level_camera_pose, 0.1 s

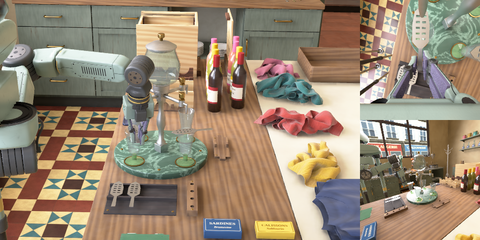R -120 715 1434, -7 96 27, 96 -1 26, 13. Base. Camera 858, 1 42 91, 100 -2 0
R470679608493596527596499526013 B500500500

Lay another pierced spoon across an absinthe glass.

R470679608493596527596499526024
